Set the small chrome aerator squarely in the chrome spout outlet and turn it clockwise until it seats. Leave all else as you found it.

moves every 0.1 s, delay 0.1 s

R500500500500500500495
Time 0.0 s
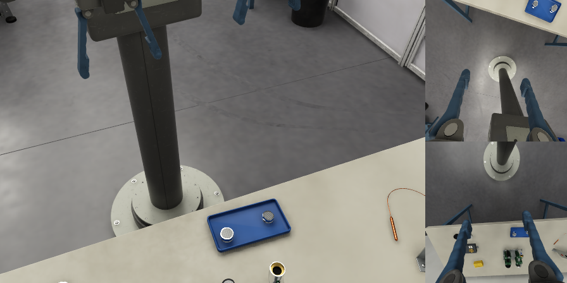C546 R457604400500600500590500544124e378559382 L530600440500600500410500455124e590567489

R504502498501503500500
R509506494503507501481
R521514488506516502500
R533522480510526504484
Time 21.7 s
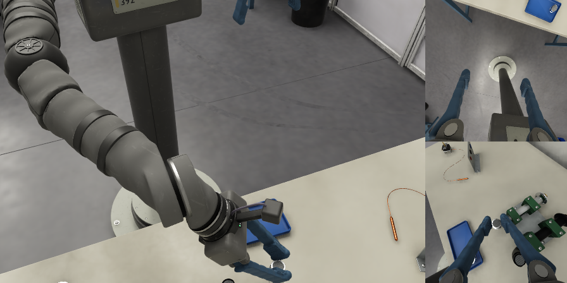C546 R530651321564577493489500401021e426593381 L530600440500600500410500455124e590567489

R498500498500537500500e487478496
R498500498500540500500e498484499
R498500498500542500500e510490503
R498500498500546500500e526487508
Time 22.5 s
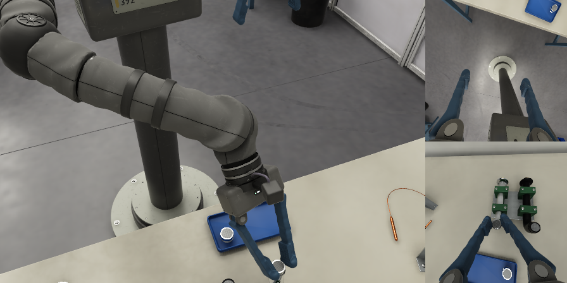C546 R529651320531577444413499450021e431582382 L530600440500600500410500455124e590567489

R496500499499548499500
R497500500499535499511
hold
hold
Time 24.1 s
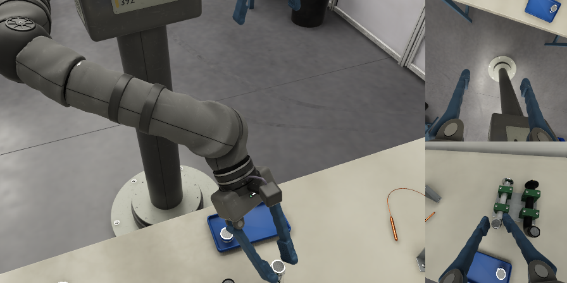C546 R529651320543577453427499432032e424584380 L530600440500600500410500455124e590567489

R500500500501485499500e491502497
R501500501500485499500
R501500501500485499500
R501501501500483500500
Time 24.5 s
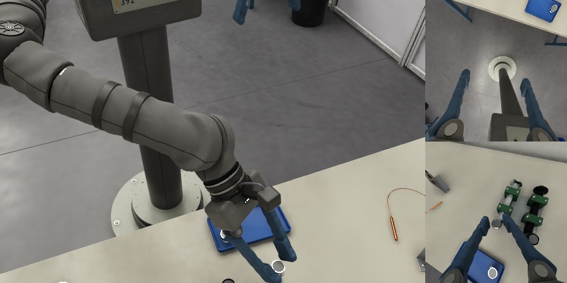C546 R529651320550577461438500421032e421585379 L530600440500600500410500455124e590567489

R501500500500476500500
R501500501500469500500
R500500502500464500500
R501499502500464499500
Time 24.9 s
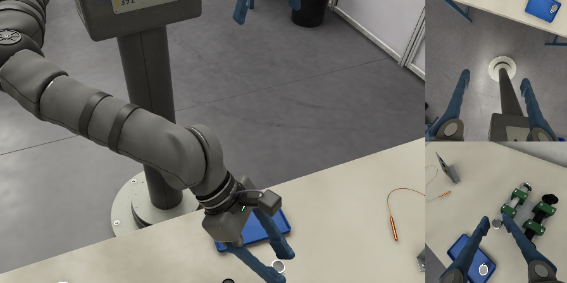C546 R529651321558577475461500408032e420589379 L530600440500600500410500455124e590567489

R501499503500469499481
R501499503500479499500
hold
hold
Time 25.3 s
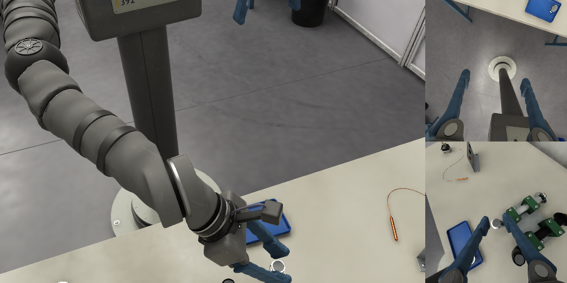C546 R529651321564577497495500400029e428593382 L530600440500600500410500455124e590567489

R500500500500502500500
R500500499500511500500
R500500498500521500500
R499500497499530500500
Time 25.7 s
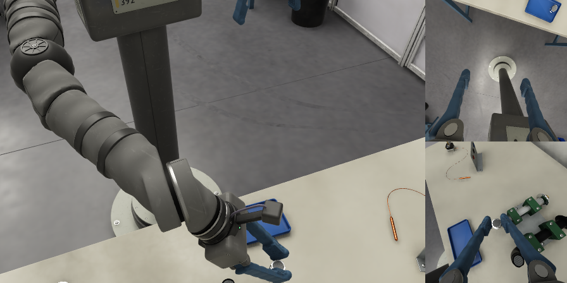C546 R529651322564577498497501400022e428593382 L530600440500600500410500455124e590567489

R499500497499535500500
R499500498500538500500e488478496
R499500498500540500500e502478500
R499500498500541499500e514479504
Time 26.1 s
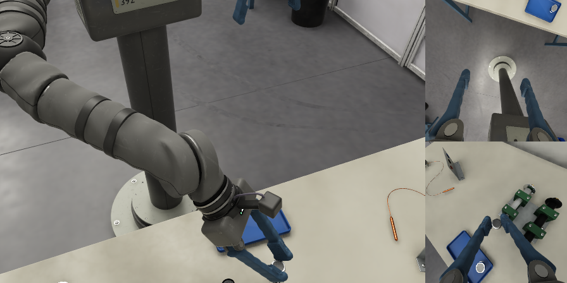C546 R529651321558577474459500409022e420588379 L530600440500600500411500455124e590567489

R498501498500544500500
R498500498500549499500
R497501498500555500500
R496501497499558500500
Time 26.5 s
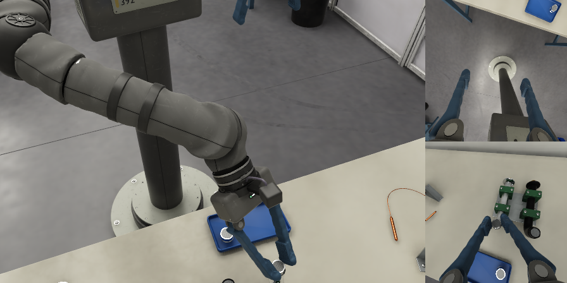C546 R529651320539577450422500438022e427581381 L530600440500600500410500455124e590567489

R496500498499556500500
R497500498499547499500
R497500499499534499511
R498500500499520499500
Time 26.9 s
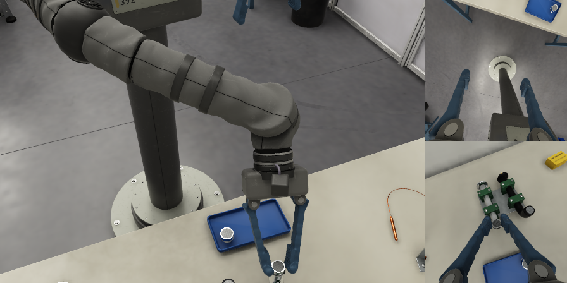C546 R528651320507577437401499488022e451582393 L530600440500600500411500455124e590567489

hold
hold
hold
hold
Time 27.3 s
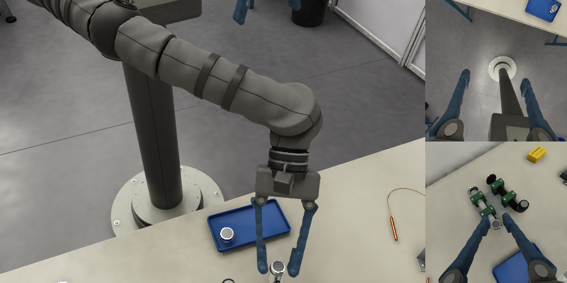C546 R527650320492576436401500512032e459586400 L530600440500600500410500455124e590567489

R501501500
hold
hold
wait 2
R501500500500491500500
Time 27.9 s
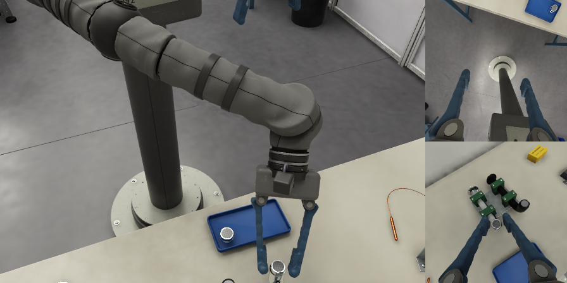C546 R527651320493576436401500512033e459586400 L530600440500600500411500455124e590567489

R501500500500480500500
R501500499500465500500
R502500501501453500500
R503500502501445500500
